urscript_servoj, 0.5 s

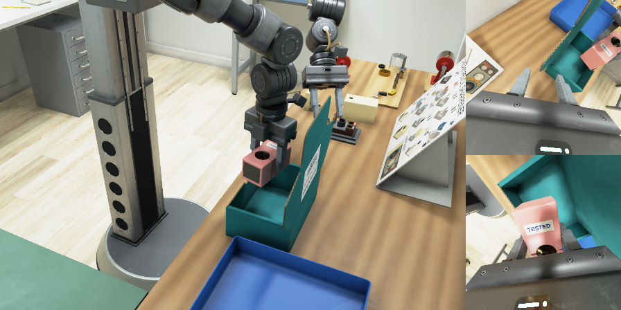R joints 91 28 -126 89 -55 2 -107, 542 -267 165, 0 0 -100, 98 -21 0, 58. L joints 77 13 -107 82 -23 -15 -89, 615 -57 208, 38 -60 -71, -84 -54 1, 50. Torso joints 930. Base. Camera 844 -1041 752, -37 73 -57, 89 46 2
servoj([1.5899, 0.4859, -2.1965, 1.5463, -0.9557, 0.0308, -1.8630]) # right
rq_move(121) # right
servoj([1.3356, 0.2291, -1.8680, 1.4317, -0.3929, -0.2669, -1.5518]) # left
rq_move(139) # left
set_torso([0.930])
set_base([0.000, 0.000, 0.0000])

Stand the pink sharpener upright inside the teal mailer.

servoj([1.4258, 0.3754, -2.2270, 1.2390, -0.8550, 0.0827, -1.9857]) # right
rq_move(144) # right
servoj([1.3363, 0.2292, -1.8676, 1.4358, -0.3936, -0.2712, -1.5503]) # left
set_base([0.000, 0.000, 0.0001])
